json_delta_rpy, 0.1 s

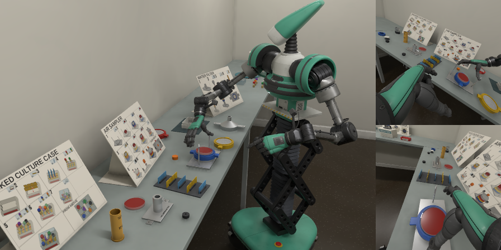R 509 -2 101, -19 38 -91, 91 42 -2, 96, tips 12 -36 106, 21 130 107, 4 130 108, -13 129 105, -31 124 85. L 378 290 181, 0 -82 -57, -100 0 0, 68, tips 15 9 124, 15 -103 124, 6 -44 74, -10 -40 66, -21 -39 60. Base. Camera 1244 1450 828, -38 -85 -36, -91 41 -1

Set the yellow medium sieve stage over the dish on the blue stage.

{"right": {"thumb": {"thumb_x": 0.7, "thumb_y": 0.1, "thumb_z": 1.8}, "index": {"index_x": -0.1, "index_y": -1.1, "index_z": 1.1}, "middle": {"middle_x": -0.1, "middle_y": -0.2, "middle_z": 1.1}, "ring": {"ring_x": 0.0, "ring_y": -0.3, "ring_z": 1.0}, "little": {"little_x": 0.7, "little_y": -2.2, "little_z": 2.5}}, "left": {"grip": 0.71}}
